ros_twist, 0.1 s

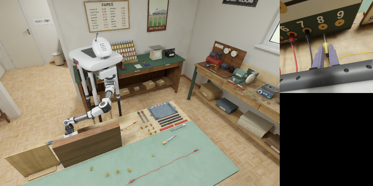R 485 -610 63, 66 -24 -71, -34 -94 1, 13. Base. Camera 1442 -705 1230, -58 56 -60, 69 72 0

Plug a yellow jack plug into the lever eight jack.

twist: {linear: {x: 0.017, y: -0.006, z: -0.003}, angular: {x: 0.00, y: 0.00, z: 0.00}}
gripper: {position: 0.000}
cmd_vel: {linear: {x: 0.000, y: 0.000}, angular: {z: 0.00}}
